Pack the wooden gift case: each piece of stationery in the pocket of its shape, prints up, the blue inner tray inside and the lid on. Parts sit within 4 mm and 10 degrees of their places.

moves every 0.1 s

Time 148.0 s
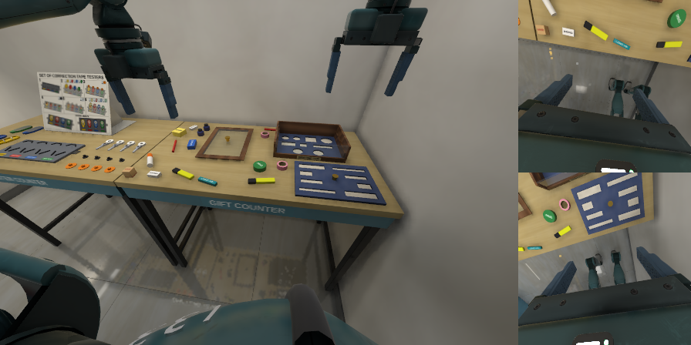C540 R552526349501600501598500478110e571490279 L435539353499600500598501479110e395503292 E512539

hold
R497510496
R492526491500499500500e521501495
R488543485500497500500e532507495
R485556481500493500500e532510496
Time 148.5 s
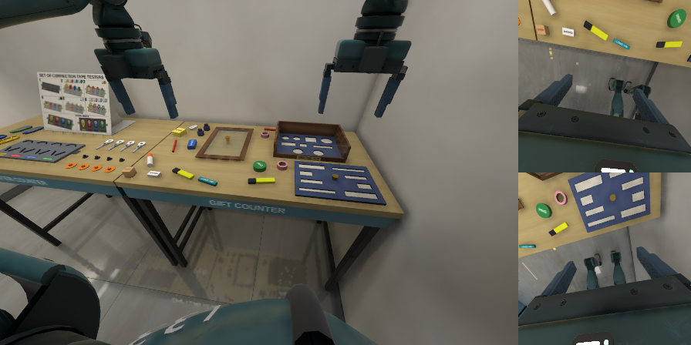C540 R548539345501600501598499481110e578491277 L435539353499600500598501478110e395502292 E512539

R483563479500490501500e524509498
R482566479499489501500e517511502
R486567483499490500500e511515507
R490568487499491500500e507519511
R495556492500493501500e504518511
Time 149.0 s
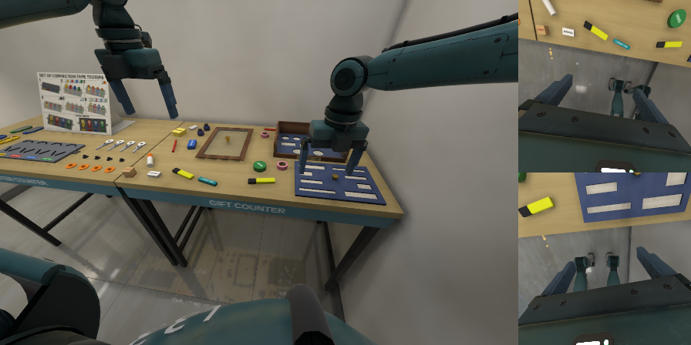C540 R541574336500600500600500499110e587498279 L435539353499600500598501478110e395503292 E512539

R498538496
R499520499500499500500
R499508500
hold
R501500500
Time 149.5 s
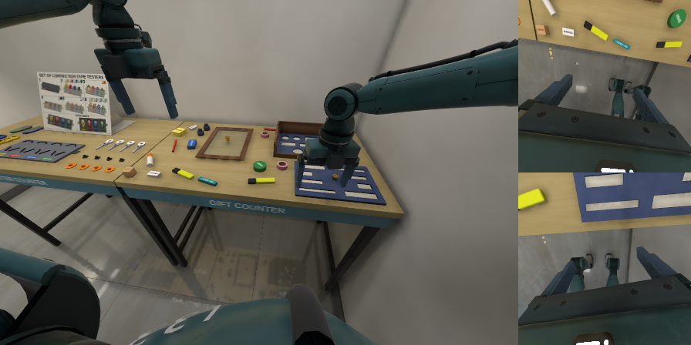C540 R540581336500600500600500501110e587502282 L435539353499600500598501478110e395503292 E512539

hold
B502501502
B508504508
B516509517
B524515526
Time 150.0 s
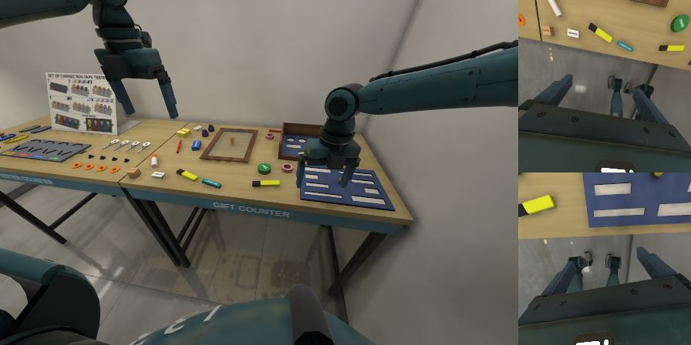C540 R541581336500600500600500501110e588502280 L435539353499600501598501478110e396503292 E512539

B532520535
B539524542
B544527549
B549531554
R499500500 B553534559
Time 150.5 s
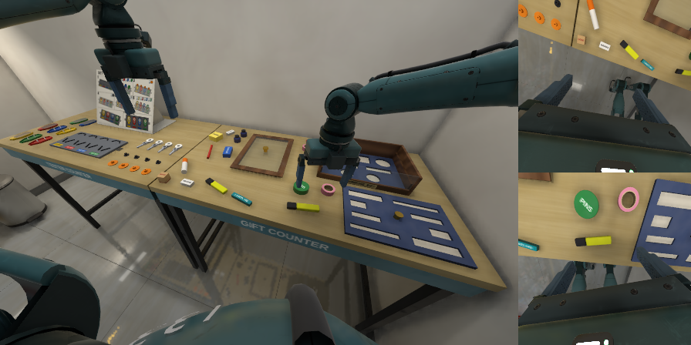C540 R541581336500600500600500501110e589502277 L435539353499600501598501479110e398503291 E512539

B557536563
B559538565
B560539567
B560539567
B559538566
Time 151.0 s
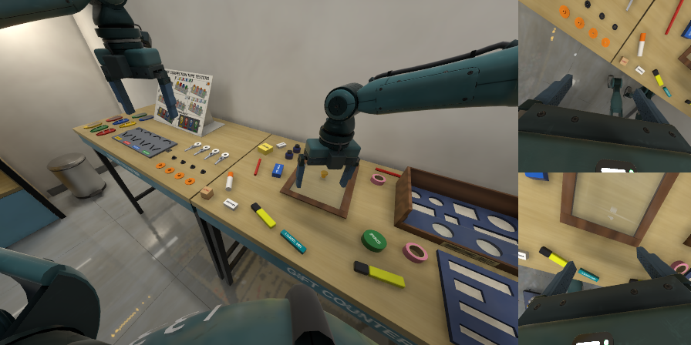C540 R540581336500600500600500501110e590502276 L435539353500600500598501479110e398503291 E512539

B557537564
B554535560
B551533557
B546529551
B540525544
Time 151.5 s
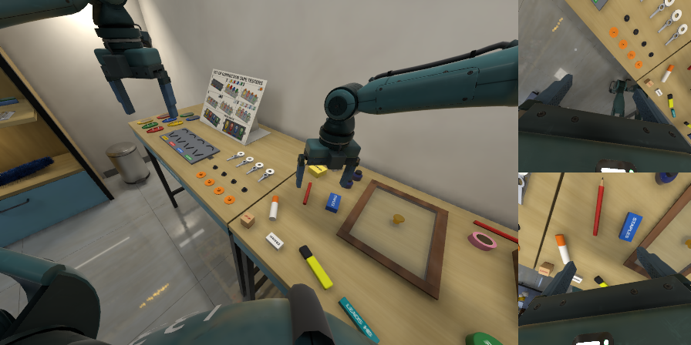C540 R541581336500600500600500501110e589502278 L435539353500600500598500478110e397503291 E512539

B534520537
B527516530
B519511521
B511506512
hold
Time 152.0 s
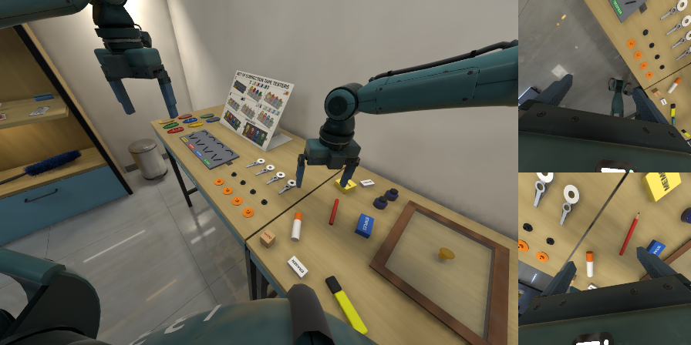C540 R541581336500600500600500501110e587502281 L435539353500600500598500478110e396503292 E512539

hold
hold
hold
hold
E495500
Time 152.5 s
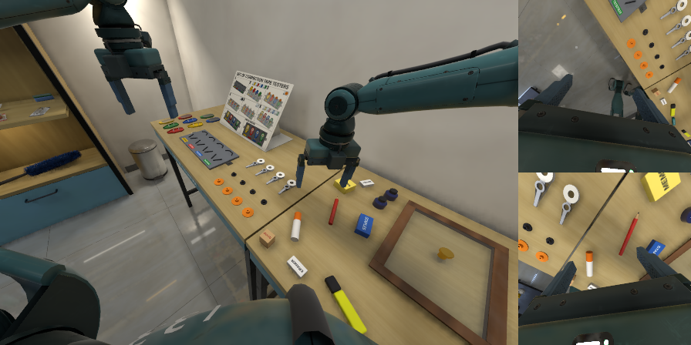C540 R540581336500600500600500501110e587502282 L435539353499600500598501479110e395503292 E512539

E476500
E446500
E412500
E383500
E364500
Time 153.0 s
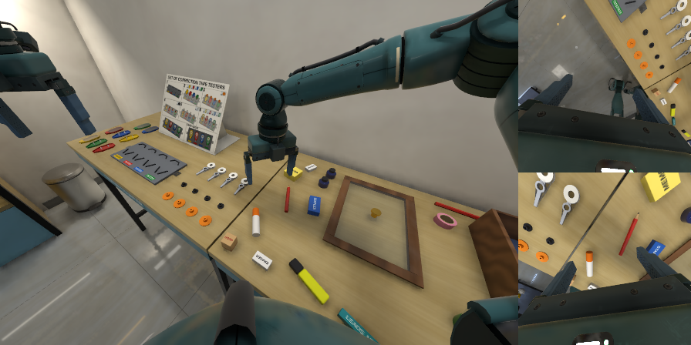C540 R498581343500600500593500538110e561502310 L393539321499600500599501516110e379503249 E491539

E360500
E370500
E393500
E428500
hold
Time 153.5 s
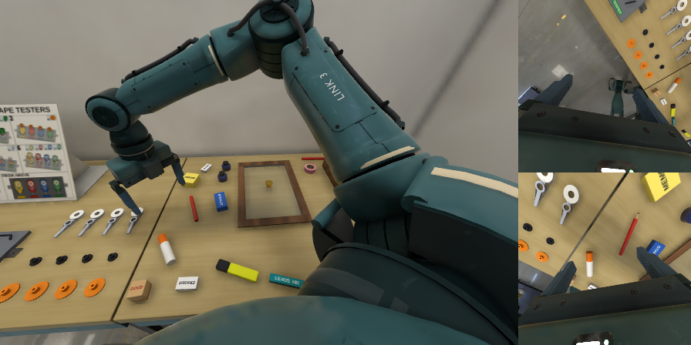C540 R435581323500600500556500583110e506502331 L360539246499600500573501568110e388503179 E457539

hold
hold
hold
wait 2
R500500498 L499500498
R500501488500501500500 L494500488500496500500
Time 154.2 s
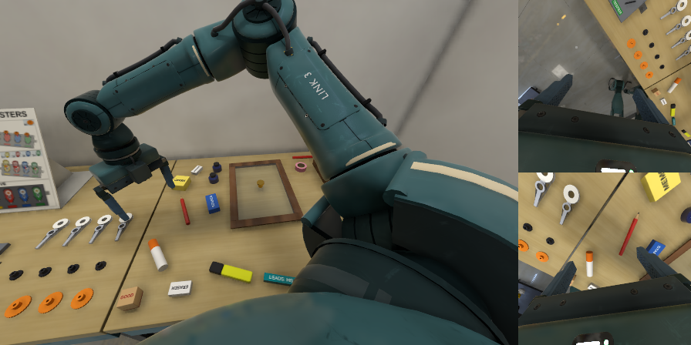C540 R432581321500600500553500585110e502502331 L360539241499600500571501570110e390503175 E455539

R499502474500505500460 L489500476500493500500
R499506459500517500460 L485500465500490500500
R501511449500531500460 L484500460500489500500
R501515444500539500460e480491478 L486501462500489500500e504510477
R501516443500541500460 L490501468500491500500
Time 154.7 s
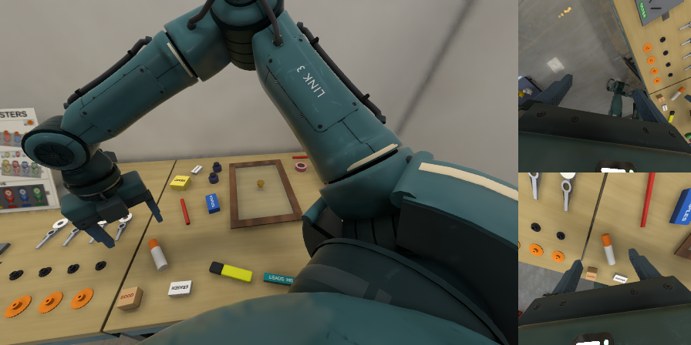C540 R432586300500600500581500558079e495498323 L353539224500600500558500582110e391508164 E455539

R501516447500534500465 L495500482499495500500
R501516451500526500500 L498500494499498500500
R500514463500515500500
R500511475
R500506488 L500500500
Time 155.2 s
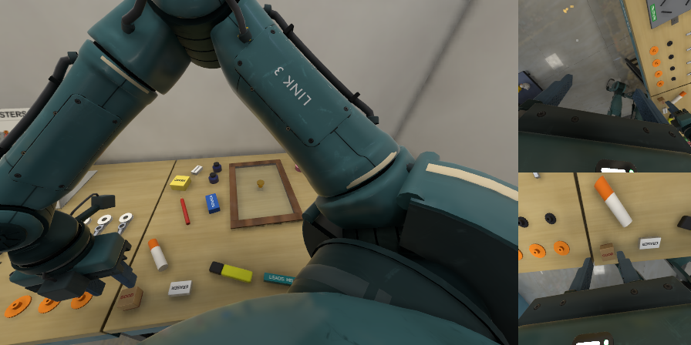C540 R432594278500600501597500523044e485496310 L351539220500600499554501584110e391509162 E455539

hold
R500500500
hold
R501502500
R503511500500501500500e496502497
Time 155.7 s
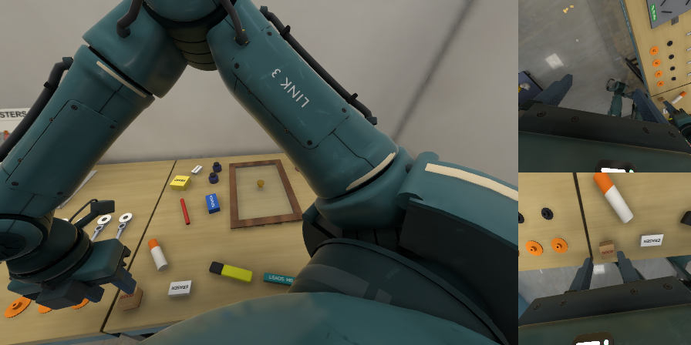C540 R433595276500600500597500523044e485496310 L351539220500600499554501584110e391509162 E455539

R505521500500502500500e493505496
R504525500
R502523501e491514502
R501515501e494513506
R500507500500500500479e497509506
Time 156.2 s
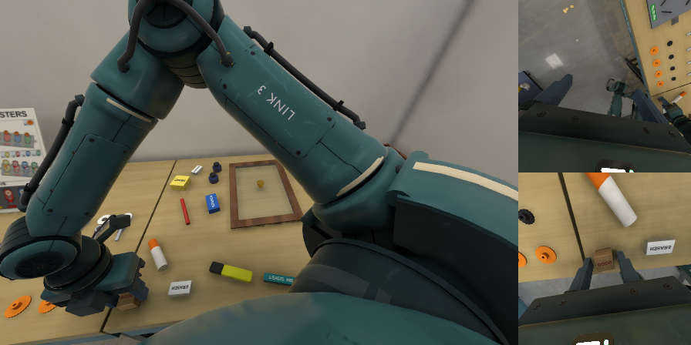C540 R434605277500600500598500521044e481501310 L351539220500600499554501584110e391509162 E455539

hold
hold
hold
hold
hold
R501498501500500500492
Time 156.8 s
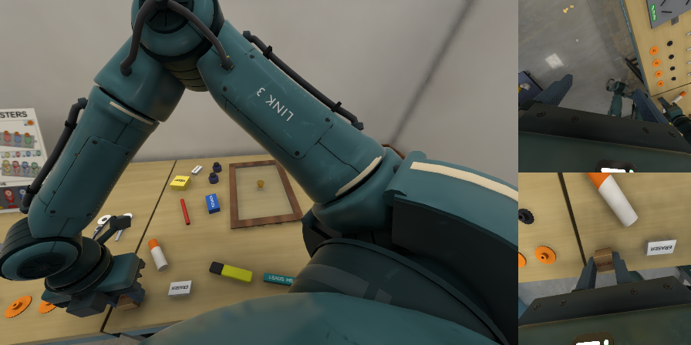C540 R434606277500600500598500521029e480502311 L351539220500600499554501584110e391509162 E455539

R506489507
R514479515
R528476529
R541479539
R548484545
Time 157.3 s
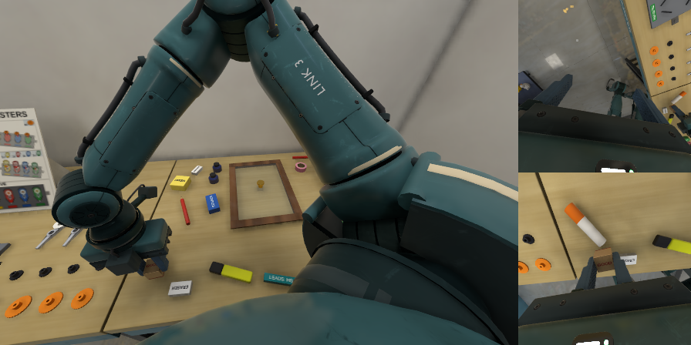C540 R447596290500600500598500521029e495495320 L351539220500600499554501584110e391509162 E455539

R550487545499501499500e563502542
R552490545e571521549
R553492544500501499500e579535548
R553493543e583544538
R554493543501501499500e585547525
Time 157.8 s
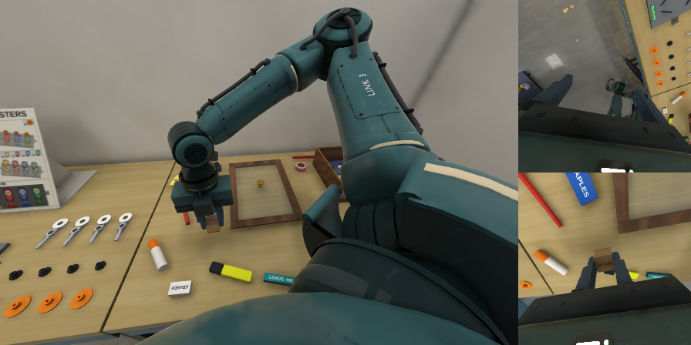C540 R474590313499600499598501520029e534506342 L351539220500600499554501584110e391509162 E455539

R556493542500502499500e585547510
R556493540e582544496
R556493539e576545485
R557492538501501499500
R559493537
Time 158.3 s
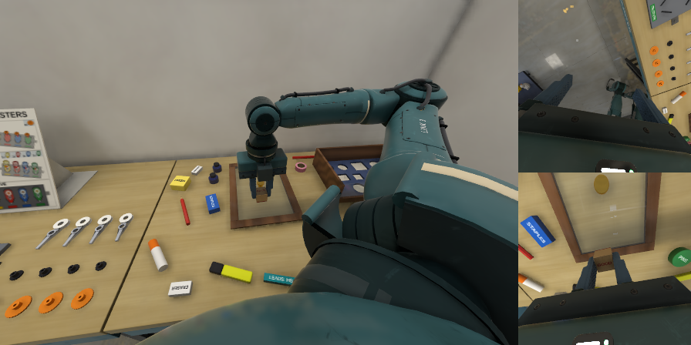C540 R503586334499600500599501517029e576530339 L351540220500600499554501584110e391509162 E455539

R559493536500502499500
R560493535
R561493534
R561493532501501499500
R562493531e522517468
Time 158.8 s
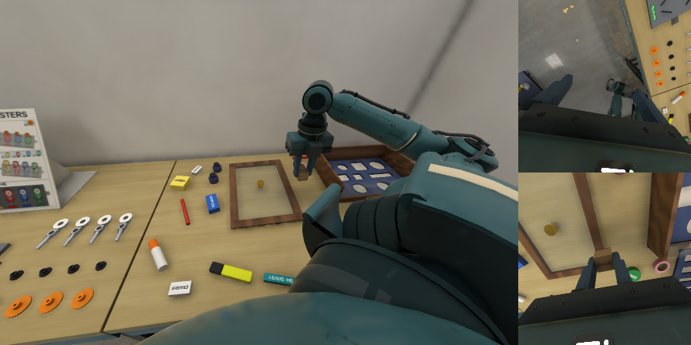C540 R531583350499600500599501515029e597551320 L351540220500600499554501584110e391509162 E455539

R564493530500502498500e521501470
R565493529e519492472
R565496527500501499500e517485473
R565500526501501499500e515479475
R565505524501501499500e512474479
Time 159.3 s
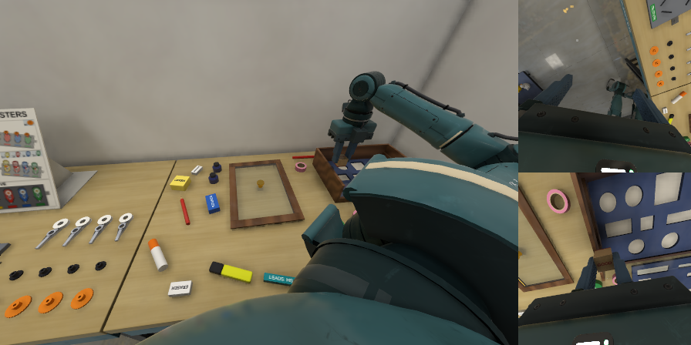C540 R568581365500600499599500513029e607547305 L351539220500600499554501584110e391509162 E455539

R563511523e508480484
R556524520e504491490
R545535515501501499500e502500494
R528535509
R513527504
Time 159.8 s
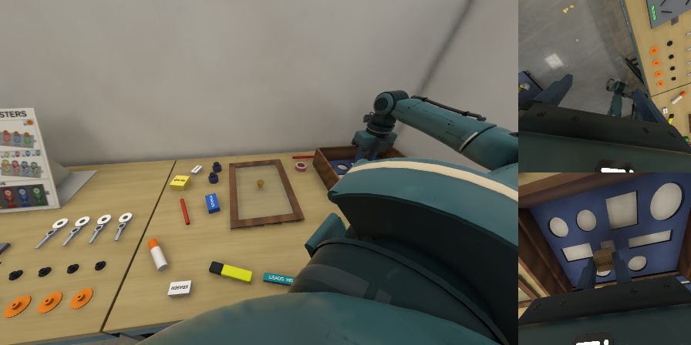C540 R590595373500600500599500512029e609542300 L351539220500600499554501584110e391509162 E455539

R504515501
R501506500500500500500 L500500500
hold
hold
R501503501501501500500
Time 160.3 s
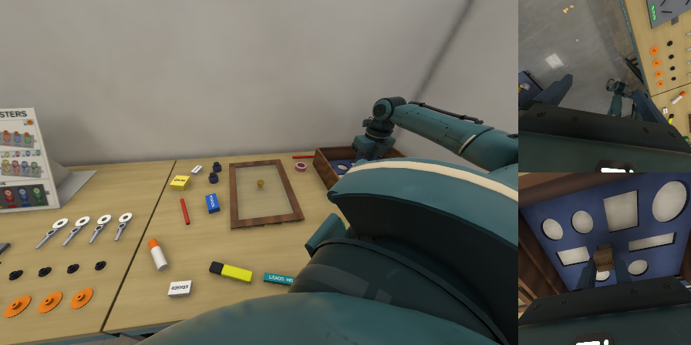C540 R590597373500600500599500512029e609543300 L351539220500600499554501584110e391509162 E455539

R503506501
R503509500501501500500
R502509500
R500510500
R500509500
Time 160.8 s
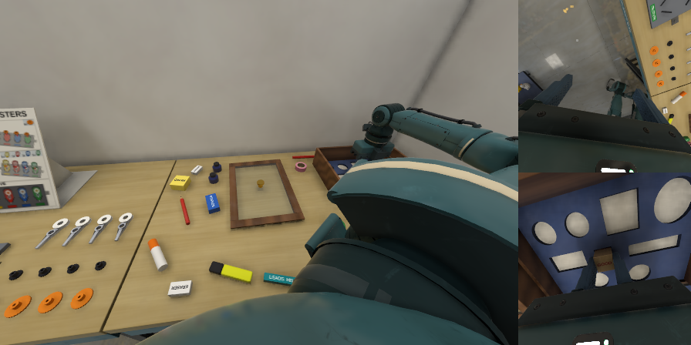C540 R591602373500600501599500510029e609543299 L351539220500600499554501584110e391509162 E455539

R500506500
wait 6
R501500500
hold
hold
hold
R500500500500500500510
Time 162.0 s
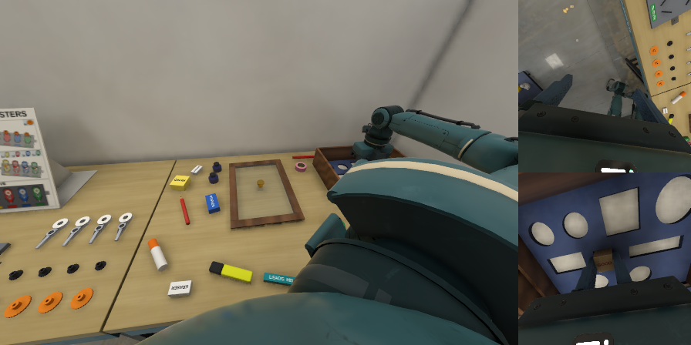C540 R592603373500600501599500511029e609543299 L351539220500600499554501584110e391509162 E455539

R500500500500500500506
hold
hold
R500491500
R499476500
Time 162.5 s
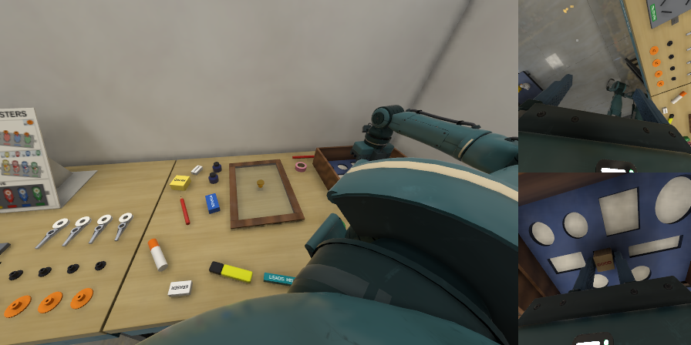C540 R592602373500600501599500510035e609543299 L351539220500600499554501584110e391509162 E455539

R496459500500498500500e500498500
R492447499500495500500e499498504
R480453499500489500500
R462473498500483500500
R447491498500476500500
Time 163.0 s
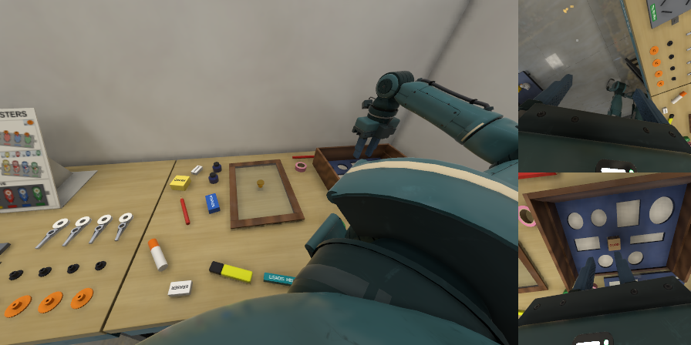C540 R583581373500600502597499525035e608541302 L351539220500600499554501584110e391509162 E455539

R438502497499468500500
R433505497499462500500
R431506497500459500500
R432506496500459501530
R432507496500458501500
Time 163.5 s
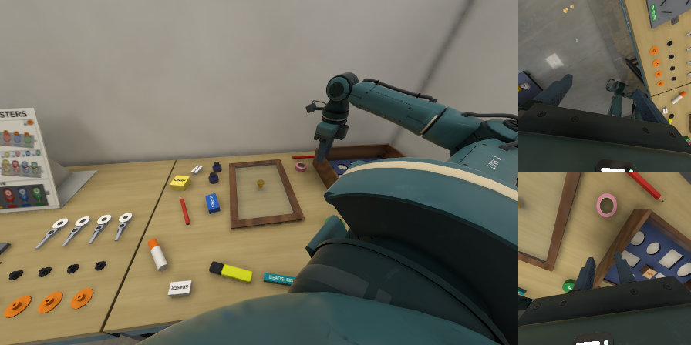C540 R548583371500600502560499580038e601540316 L351539220500600499554501584110e391509162 E455539

R431507497500458500500
R431506497500458500500
R432506497499458501500
R433506497500459501500
R432506497500459500500e451499533 Le500499500
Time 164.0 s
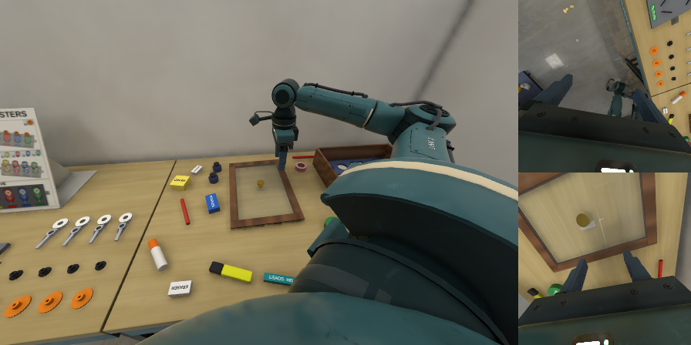C540 R512586369499600501487499599065e581541337 L351539220500600499554501584110e391509162 E455539

R432506496500459500500e447498530
R432505497500458501500e444498525
R433507496500459501500
R433506497501459501500
R431507497501459500500
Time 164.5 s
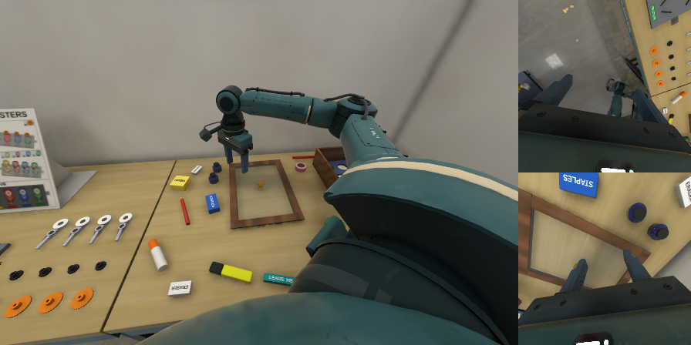C540 R476589366499600500422499563065e550541349 L351539220500600499554501584110e391509162 E455539

R432507497500462500500
R432507497500468501500e435500499
R433507498501476501500
R435507498501485501500
R444508498500492501500
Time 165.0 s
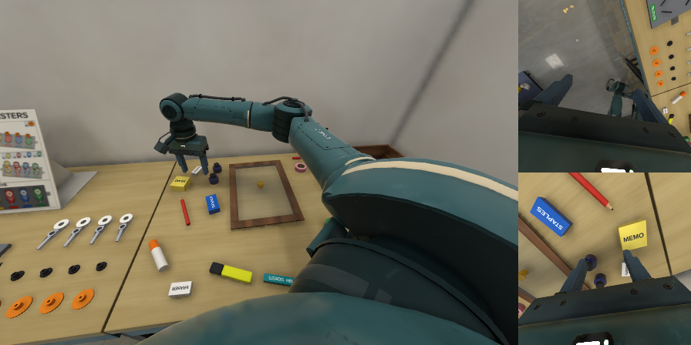C540 R441594364499600500401499516065e515542348 L351540220500600499554501584110e391509161 E455539

R459507499500497501500
R476506500
R490503501
hold
hold
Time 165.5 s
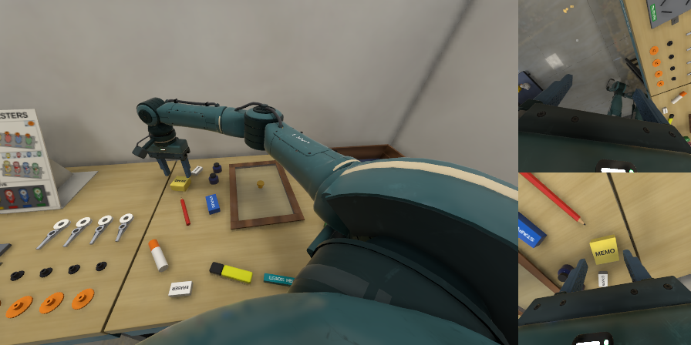C540 R429596364499600500401499513065e502543343 L351540220500600499554501584110e391509161 E455539

hold
hold
R499509500
R498519499501500500500
R499523499
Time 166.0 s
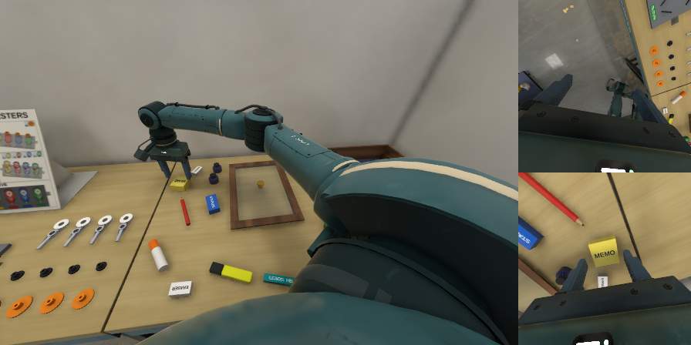C540 R428599364499600501401499513065e502545342 L351540220500600499554501584110e391509161 E455539

R500521499
R500514500
R500507500500500500478
hold
R500500500
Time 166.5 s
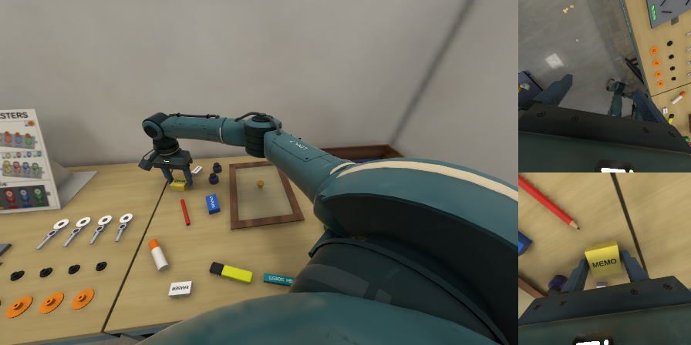C540 R428606363499600501401499513055e502548342 L351540220500600499554501584110e391509161 E455539

hold
hold
hold
R501497500500500500492
R506485501
R514471502500502500500e515483509
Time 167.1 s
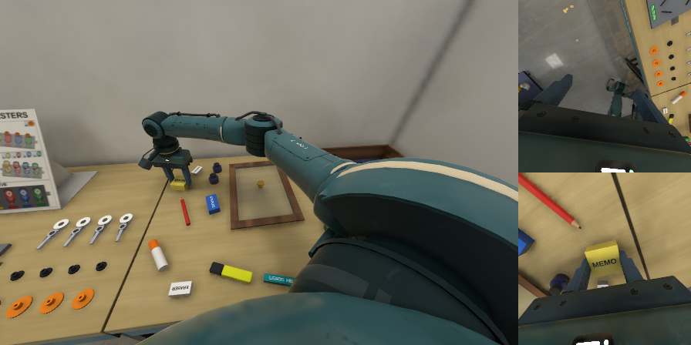C540 R429603363499600501401499513050e503547343 L351540220500600499554501584110e391509161 E455539

R534466505500506500500
R553470508500512500500
R565476510499520500500
R568483510499527500500
R568488509499533500500
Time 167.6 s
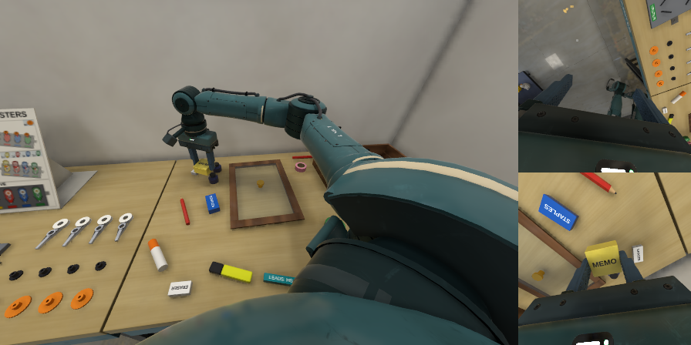C540 R455589368498600502408498539050e530541350 L351539220500600499554501584110e391509162 E455539

R570491510499539500500e565496498
R571493510499541499500e563497493
R571494510499542499500e560498488
R570495510499541500500e558499483
R570495510499541500500
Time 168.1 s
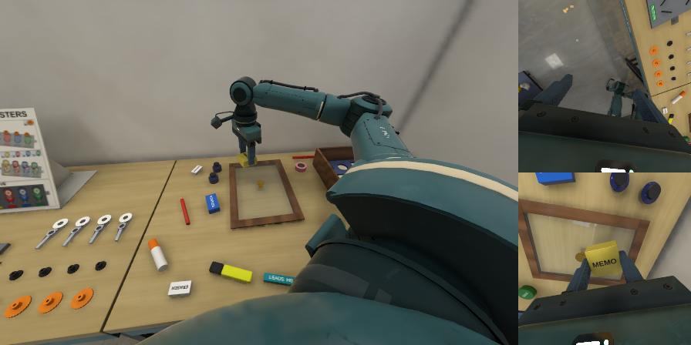C540 R492585373498600502457498590050e563539346 L351539220500600499554501584110e391509162 E455539

R570495510499541500500
R570495510500541499500
R569495510500541499500
R569495510500541500500
R570495510500540500500
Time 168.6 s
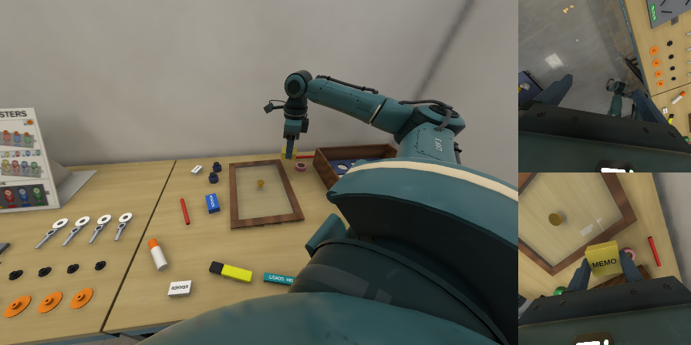C540 R525582378499600502523499597050e588540331 L351539220500600499554501584110e391509162 E455539

R570495510500540500500
R569495510499540499500
R569496511499541499500
R569498511500540500500e516503479
R569502510501537500500e513504482 Le499501501
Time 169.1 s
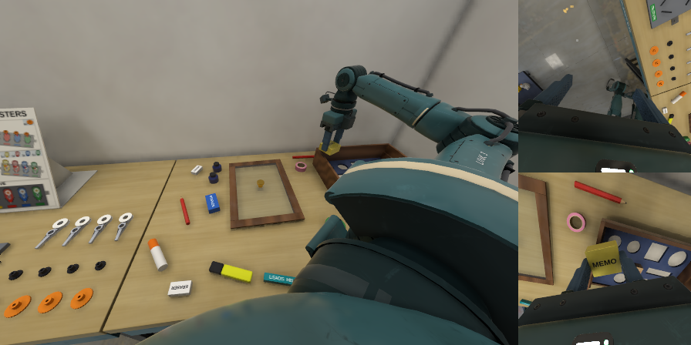C540 R565580384499600501587500550050e600540318 L351539220500600499554501584110e391509162 E455539

R569508509500532499500e509502485
R566515510500525499500e505500490
R557528509500517499500e503501494
R546537507501510499500e502501497
R528536504e501502498 Le499501501
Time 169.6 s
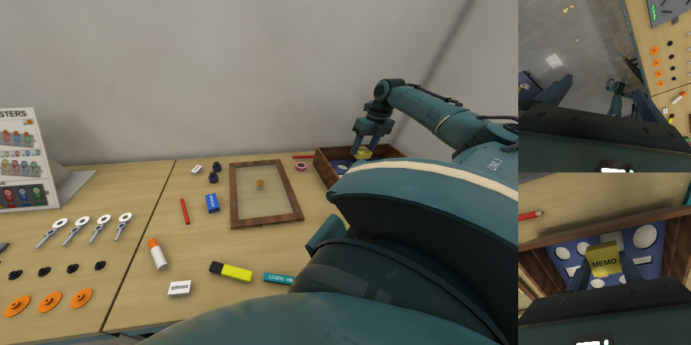C540 R595589389499600501599500512050e603541313 L351539220500600499554501584110e391509162 E455539

R512528502
R502516501
hold
hold
hold
hold
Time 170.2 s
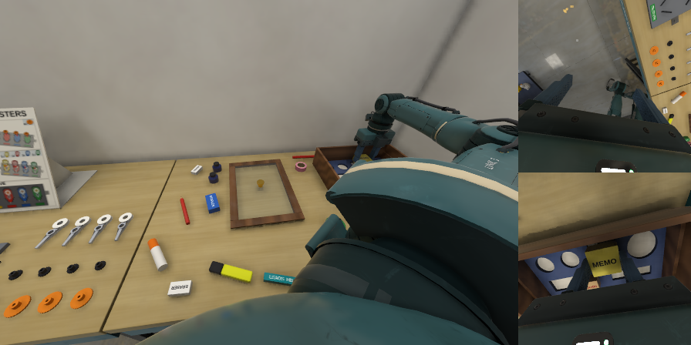C540 R600599389500600502599500510050e603542313 L351539220500600499554501584110e391510162 E455539

hold
R499499501
hold
R499500500
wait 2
R499502500
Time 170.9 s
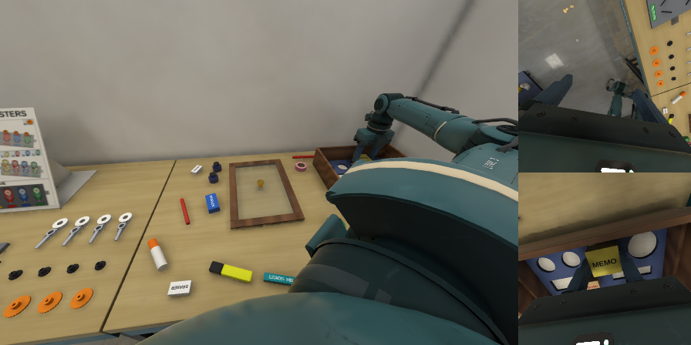C540 R600599389500600502599500511050e603542313 L351539220500600499554501584110e391510162 E455539

R499504501
R499505501
R500506500
R500507500
R500507500
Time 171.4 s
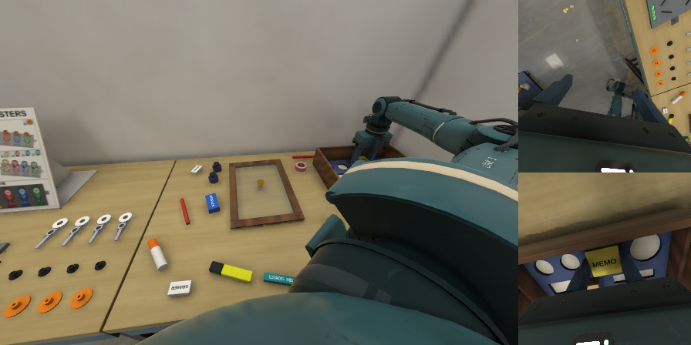C540 R599602390500600502599500511050e603542313 L351539220500600499554501584110e391510162 E455539

R500505500
hold
hold
hold
R500500500499500500510
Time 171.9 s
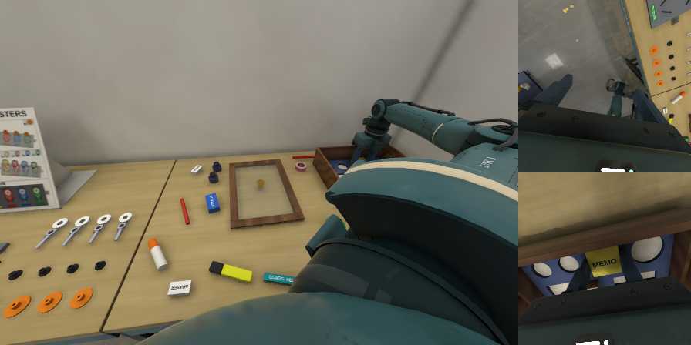C540 R599603390500600501599500511050e603542313 L351539220500600499554501584110e391510162 E455539

R500500500499500500506
hold
hold
R500492500
R499477500
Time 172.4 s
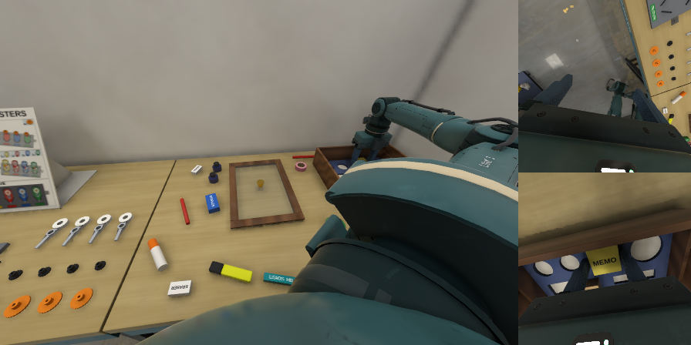C540 R599601390500600501599500511056e602542314 L351539220500600499554501584110e391510162 E455539

R494460498
R486448495
R473447490500500500500
R459455485e501501499
R447469482e499503501 Le501497499
